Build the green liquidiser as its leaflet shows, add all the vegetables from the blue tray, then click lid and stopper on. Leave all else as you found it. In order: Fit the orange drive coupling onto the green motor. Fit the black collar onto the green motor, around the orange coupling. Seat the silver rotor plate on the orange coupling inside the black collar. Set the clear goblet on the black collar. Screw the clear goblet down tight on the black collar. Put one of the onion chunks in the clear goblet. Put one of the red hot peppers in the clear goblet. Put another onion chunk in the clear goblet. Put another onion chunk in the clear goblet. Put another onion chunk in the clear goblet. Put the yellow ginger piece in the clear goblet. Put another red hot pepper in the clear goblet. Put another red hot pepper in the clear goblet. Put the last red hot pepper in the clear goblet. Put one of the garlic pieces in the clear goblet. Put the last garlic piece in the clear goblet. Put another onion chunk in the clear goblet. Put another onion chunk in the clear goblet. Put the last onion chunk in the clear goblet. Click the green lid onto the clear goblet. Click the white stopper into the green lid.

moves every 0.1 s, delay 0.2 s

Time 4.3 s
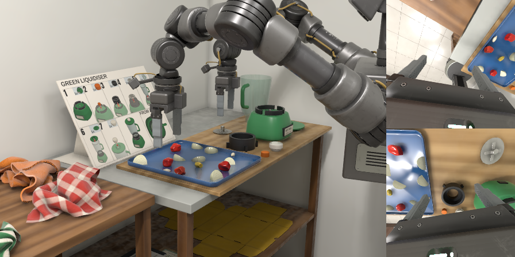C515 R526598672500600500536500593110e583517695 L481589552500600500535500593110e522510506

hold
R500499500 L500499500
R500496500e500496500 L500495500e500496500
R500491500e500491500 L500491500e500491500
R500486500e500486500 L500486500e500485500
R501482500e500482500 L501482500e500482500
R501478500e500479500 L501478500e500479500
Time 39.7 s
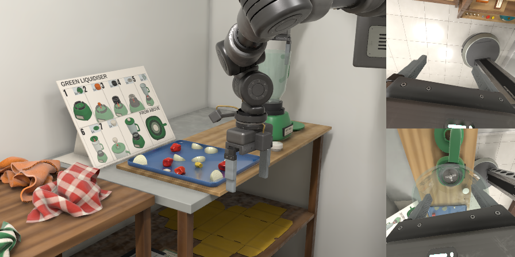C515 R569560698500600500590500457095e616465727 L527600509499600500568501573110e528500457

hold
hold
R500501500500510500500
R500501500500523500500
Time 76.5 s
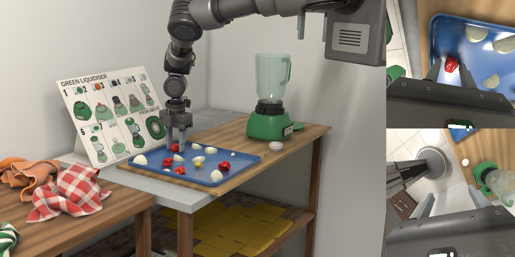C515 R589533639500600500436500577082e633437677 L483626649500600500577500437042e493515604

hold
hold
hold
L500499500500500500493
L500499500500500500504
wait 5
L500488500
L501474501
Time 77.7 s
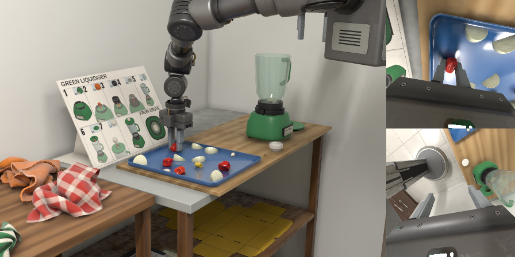C515 R589533639500600500436500577082e633437677 L483626649500600500577501437024e493515603

L507460504
L515453508e493468498
L524453514e498469504
L532457518e503473511
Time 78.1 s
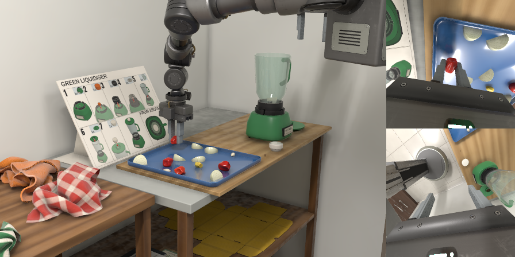C515 R589533639500600500436500577082e633437677 L484617650499600501577501437024e490509601

L536460521499500499500e507475517
L537460522
L537461521
L537461521
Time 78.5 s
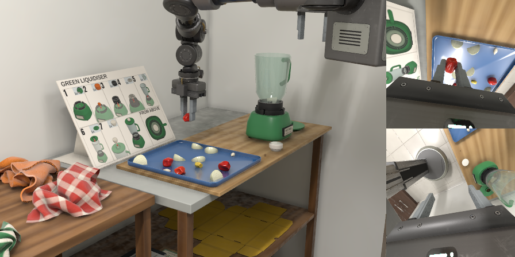C515 R589533639500600500436500577082e633437677 L495599656499600501577501437024e490497604

L536461521
L536461521
L537461521e520471522
L537462522e524465523
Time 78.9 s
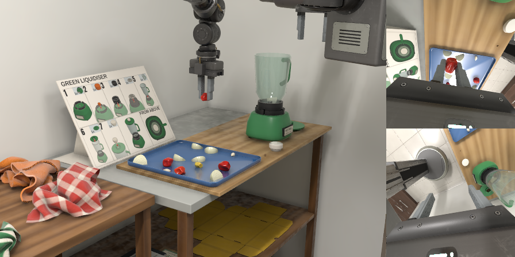C515 R589533639500600500436500577082e632437677 L510583665500600500578500437024e495489612

L537461521e526467522
L537461521e528468521
L537461521e531467520
L536461522e532470519
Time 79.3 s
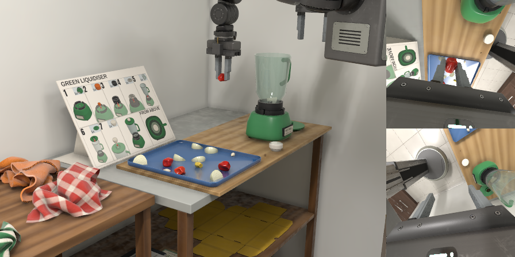C515 R589533639500600500436500577082e632437677 L525568673500600500578500437024e504476620

L539464522e536472519
L540468523e540473519
L543474525e543480521
L546481527e544490523
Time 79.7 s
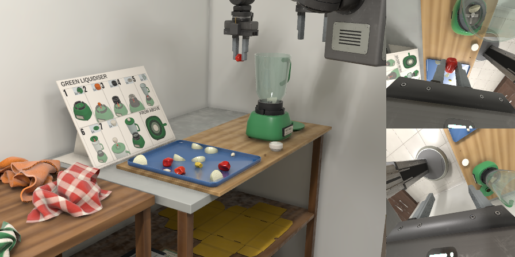C515 R589533639500600500436500577082e632437677 L540552682500600500578500437024e517464628

L548493528e546501525
L546505527
L537525521
L525540515
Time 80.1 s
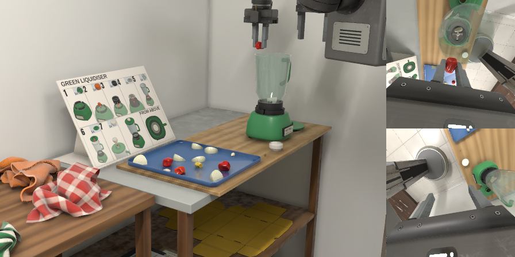C515 R589533639500600500436500577082e632437677 L558544693500600500578500437024e535459637

L511551507
L503551503
L499542500
L499529499501500500516
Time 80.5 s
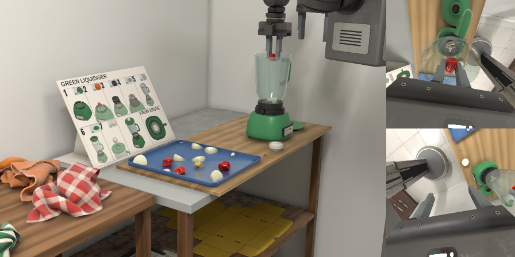C515 R590533639500600500436500577082e633437677 L570558699500600499578500437024e546470645

L500515499
hold
hold
hold
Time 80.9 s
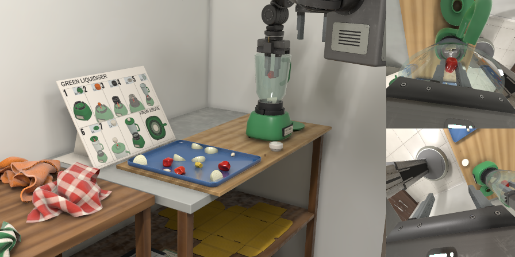C515 R589533639500600500436500577082e633437677 L569571699500600500578500437033e545479647

hold
hold
hold
hold
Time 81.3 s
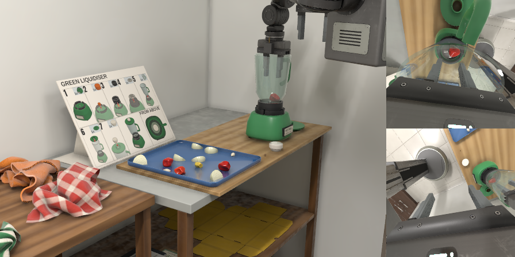C515 R589533639500600500436500577082e633437677 L570571699500600500578500437040e545479647

L500487500
L500472500500501500500
L500455500500502500500
L498448497
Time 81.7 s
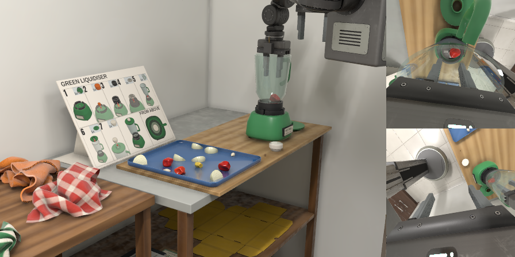C515 R589533639500600500436500577082e633437677 L570570699500600500578500437040e545478647

L489449490500502500500
L478460480499503500500e479462479
L465477470e465468473
L457493463499502500522e455481470
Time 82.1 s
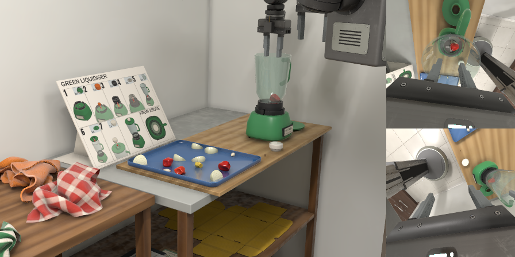C515 R590533639500600500436500577082e633437677 L568551698500600501576501435040e543466643

L454507461500502500500e449496470
L455514462500502500500e452502470
L459522465499502500500
L463530467499502500500
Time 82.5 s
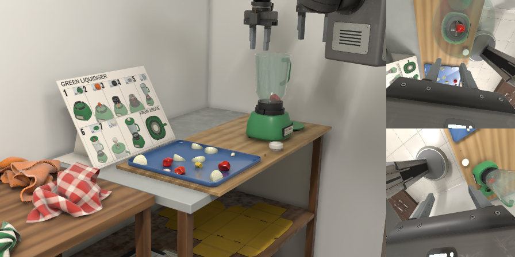C515 R589533639500600500436500577082e633437677 L553546685500600501574501432051e526457631

L466536470499502500500
L467539471500502500500
L467540471500502500500
L466541471500502500500e473523478
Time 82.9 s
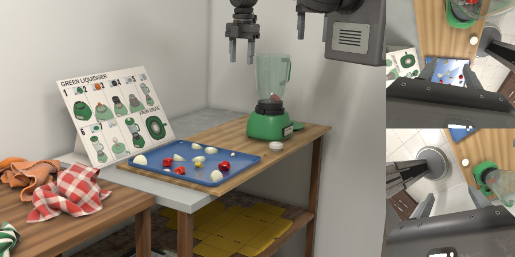C515 R589533639500600500436500577082e633437677 L537557671500600500572500430062e510463621

L467540471500502500500e477521479
L468540471500502500500e477526478
L468539472500502500500e475534474
L467541471500502500500e477535473
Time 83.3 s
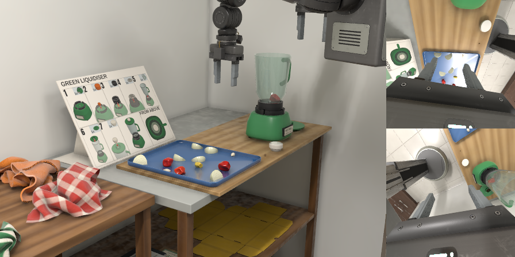C515 R589533639500600500436500577082e633437677 L523574660500600500570500428062e499473613

L466540472500502500500e479535471
L467540472500502500500e481534470
L467540471500502500500e484536469
L467540471500502501500e487534469
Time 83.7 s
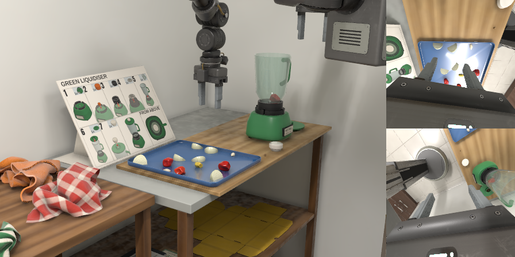C515 R589533639500600500436500577082e632437677 L509590648500600500568500426062e489486602

L468539472501502501500
L470537474501502500500
L476529479
L482521485500501500500
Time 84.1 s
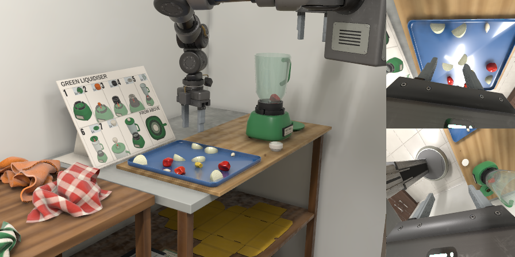C515 R589533639500600500436500577082e633437677 L496607637500600500565500424062e484500590

L491511492
hold
L501499500500500501500
hold
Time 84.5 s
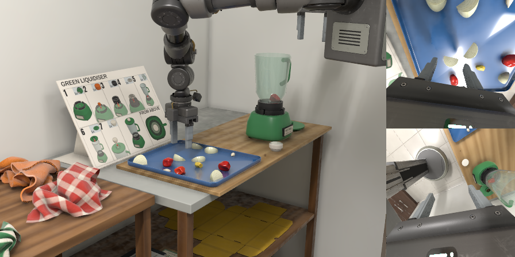C515 R589533639500600500436500577082e633437677 L488616630501600500564499423062e483505585

hold
L498510498500500500497
L497521496
L499526496
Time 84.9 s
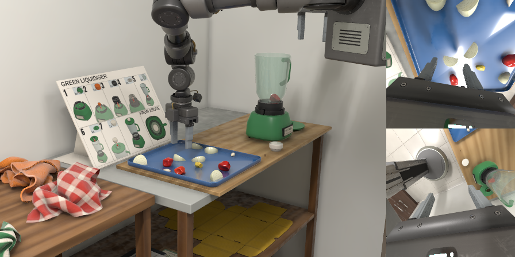C515 R589533639500600500436500577082e633437677 L488616630500600500564500423062e483505585

L500523499
L500514500
hold
hold
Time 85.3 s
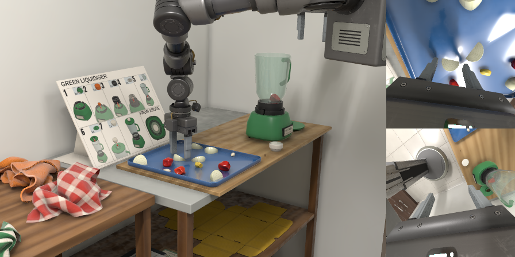C515 R589533639500600500436500577082e633437677 L488625629500600500564500423059e484511586

L501499499500500500477
hold
hold
hold
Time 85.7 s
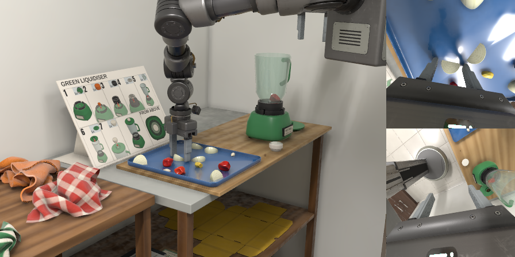C515 R589533639500600500436500577082e633437677 L488626629500600500564500423059e484512586

hold
hold
hold
L500500500500500500490
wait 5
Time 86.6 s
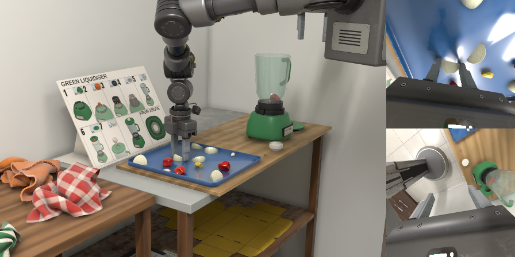C515 R589533639500600500436500577082e633437677 L488626629500600500564500423043e484512586

L500487500
L501472501
L507458507
L515453512
L524453521
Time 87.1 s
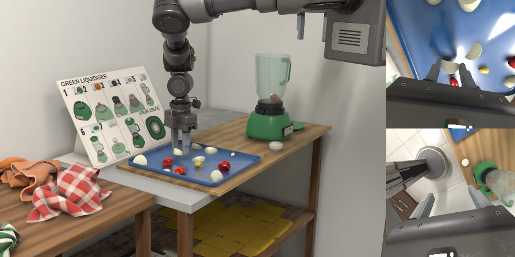C515 R589533639500600500436500577082e632437677 L488619629500600500564500423043e483509585

L530458527
L534461530
L535462531e510478530
L536462530e512475531
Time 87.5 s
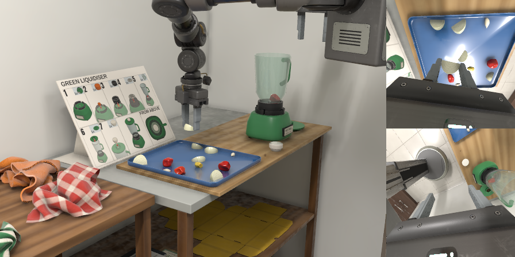C515 R589533639500600500436500577082e632437677 L498601637500600500564500423043e483499588

L535462530
L535462529
L535461530
L535462530e521475530
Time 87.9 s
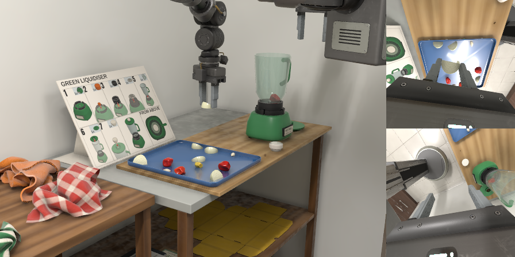C515 R589533639500600500436500577082e632437677 L512586650500600500564500423043e488490600

L534462531e526466531
L534462530e528465529
L535461530e529468527
L535462529e533468526
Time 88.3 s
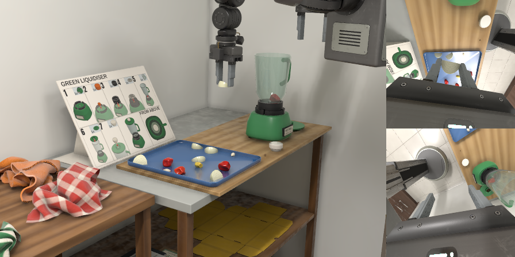C515 R589533639500600500436500577082e633437677 L526570662500600500564500423043e496480612

L534462529e535467524
L535464531e537472523
L538467532e539479524
L540473534e545479524
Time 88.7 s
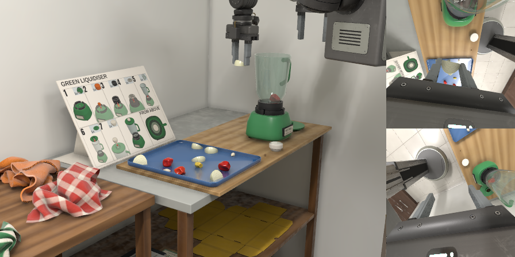C515 R589533639500600500436500577082e632437677 L540555674500600500564500423043e510466623

L541479536e550483525
L543489538e552494527
L542501536e550507528
L535521530
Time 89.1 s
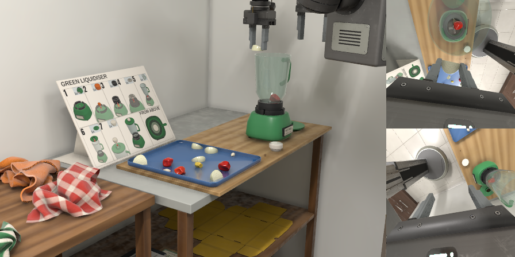C515 R589533639500600500436500577082e633437677 L556545688500600499564499423043e528457633

L525539523
L512551512
L503554505
L499546499
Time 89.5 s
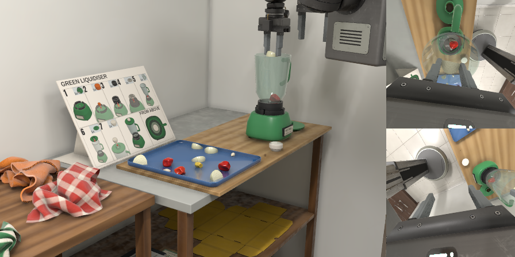C515 R590533639500600500436500577082e632437677 L569554699500600499564499423043e546464643

L499533499501500500516
L500516499
hold
hold
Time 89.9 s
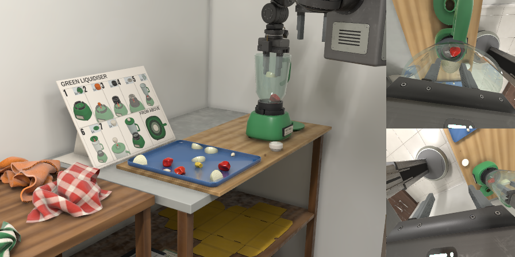C515 R589533639500600500436500577082e632437677 L569571699500600500564500423053e546477647

hold
hold
hold
hold
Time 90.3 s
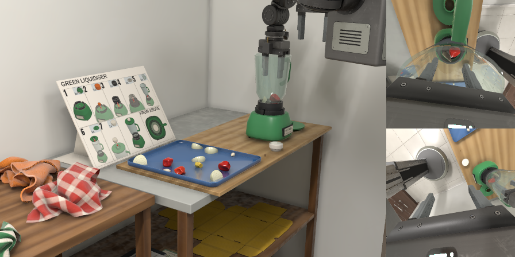C515 R589533639500600500436500577082e632437677 L570571699500600500564500423059e546478647

hold
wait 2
L499500499
hold
hold
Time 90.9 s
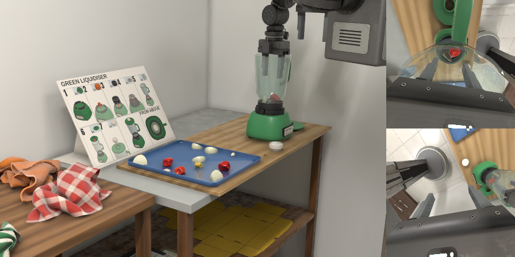C515 R589533639500600500436500577082e632437677 L570571699500600500564500423059e546478647

L501487500500497500500
L501473500500494500500
L500458500500490500500
L499451498500488500500
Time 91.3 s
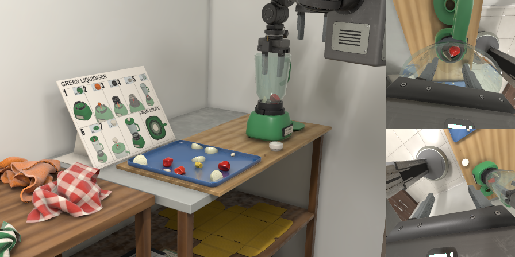C515 R589533639500600500436500577082e632437677 L570568699500600500566500425059e545477647

L491450490500485500500e491464486
L483457480500484500500e480463480
L472474469499484500500e464474475
L465491462499485500500e455484472
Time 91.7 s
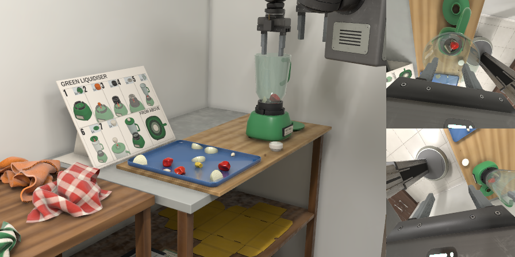C515 R590533639500600500436500577082e633437677 L567550697500600501579501438059e544466643

L460505458499485499500e451491469
L460512458500486499503e453497469
L464520460500486500500
L468527463499486500500
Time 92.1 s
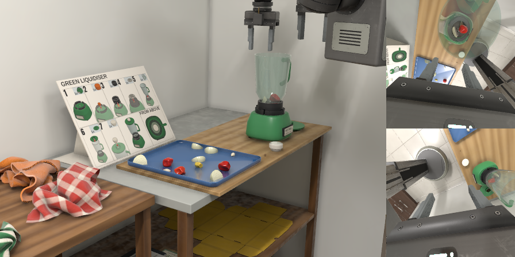C515 R589533639500600500436500577082e633437677 L553546682500600500590500456059e527457632

L471535467499486500500
L472540470499486500500
L473542471500487500500
L473541471500487500500e473527480
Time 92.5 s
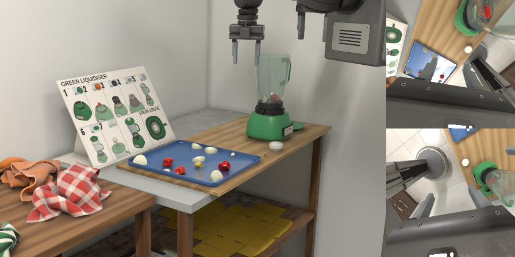C515 R589533639500600500436500577082e633437677 L540558668500600500597500475062e510463622

L473541470500487500500e475527479
L474540470500486500500e477527478
L474541470500486500500e478529477
L473541471500487500500e480528476
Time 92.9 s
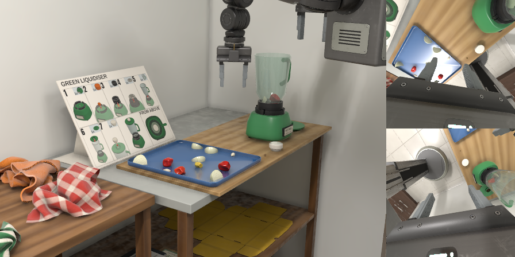C515 R589533639500600500436500577082e633437677 L529575656500600500600500493062e499475614

L473541471500487500500
L473541471500487500500e481534470
Re501502499 L474541471500486500500e482538467
L474541471500486500500e486536469
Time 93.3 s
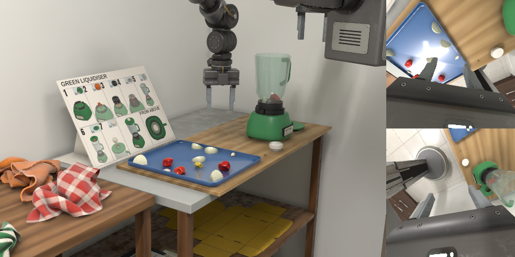C515 R589533639500600500436500577082e632437677 L518592644500600500599500512062e491486604

L474539471500487501500e489528471
L475538472500488501500e492522475
L481531478501490500500
L487521486501493500500
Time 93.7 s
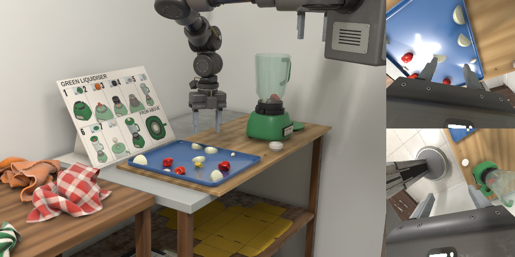C515 R589533639500600500436500577082e632437677 L508609632500600499595500531062e485500592

L493510492
L498503497500499500500
hold
hold
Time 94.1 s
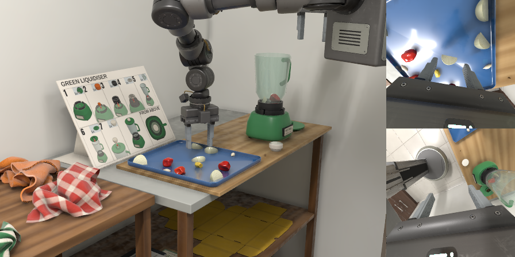C515 R589533639500600500436500577082e632437677 L503616627500600500592500538062e483506586

hold
hold
L499510498
L499520496
L500526496
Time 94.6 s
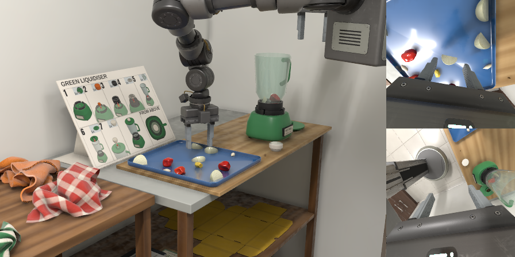C515 R589533639500600500436500577082e632437677 L503616627500600500592500539062e483506585

L500523499
L500514500
hold
hold
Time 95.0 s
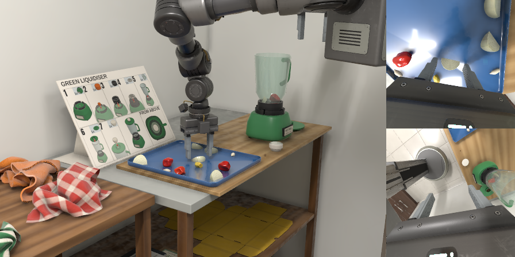C515 R589533639500600500436500577082e632437677 L502625626500600500592500539062e484512586

L500499500500500500476
hold
hold
hold
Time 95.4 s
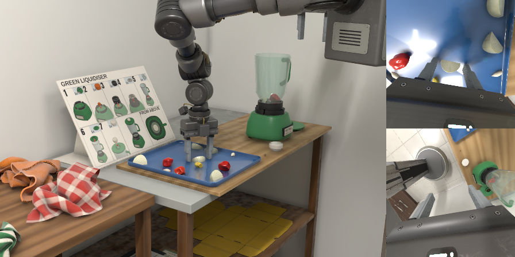C515 R589533639500600500436500577082e632437677 L502626626500600500592500539062e484513586

hold
hold
hold
hold
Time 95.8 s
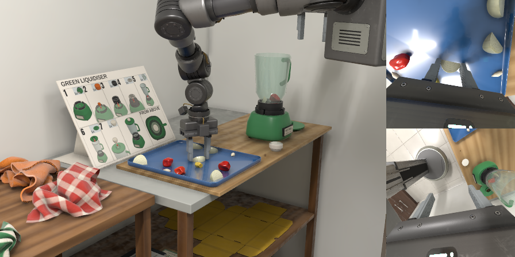C515 R589533639500600500436500577082e632437677 L502626626500600500592500539045e484513586

hold
L501500500500500500490
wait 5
L500488500
L501474501e495480496
L505459506500501500500
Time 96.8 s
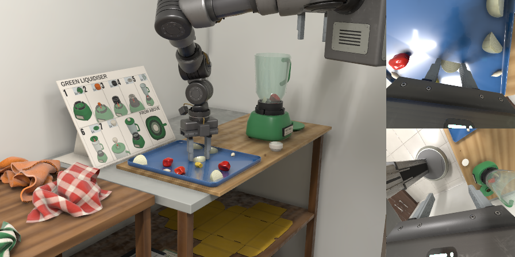C515 R589533639500600500436500577082e632437677 L502626626500600500592500539045e484513586

L511453511500502500500
L518453520499504500500
L524458527499505500500
L528460531499506500500e511475533
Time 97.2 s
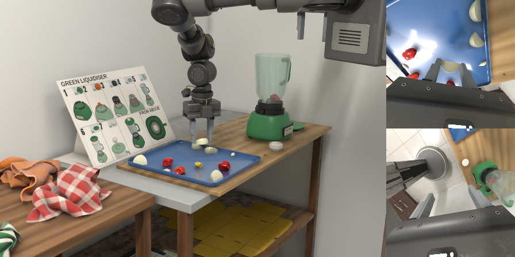C515 R589533639500600500436500577082e632437677 L505610629500600501593500537045e483504586

Re500500499 L529461531500506500500e513473533
L529461531500506500500
L529461530500506500500
L529460531500506500500
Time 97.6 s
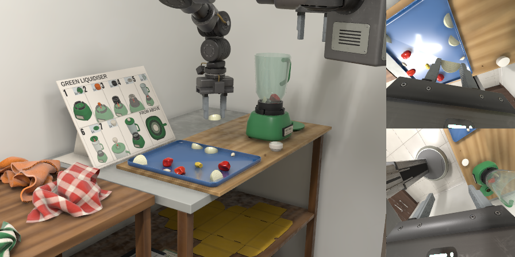C515 R589533639500600500436500577082e632437677 L516594641500600500596500529045e486493597

L528461531500505500500
L528461531499505500500
L528461531499506500500e524472527
L529461531500506500500e526472526
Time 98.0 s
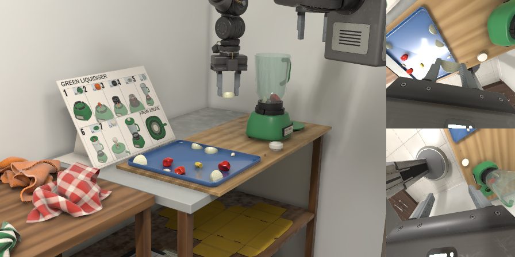C515 R589533639500600500436500577082e633437677 L527578653500600500598500522045e493483608

L529461531500506500500e527472524
L529461530500506500500e532467523
L528462531500506500500e535465521
L529464532500505500500e537470521
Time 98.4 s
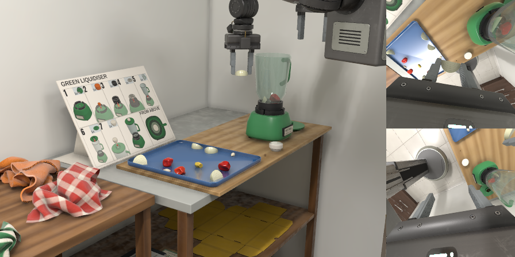C515 R589533639500600500436500577082e632437677 L539562666500600500599500513045e504472619

L532467535500504500500e539478522
L534474537500504500500e542487525
L536481540e546492526
L537493541e549501528
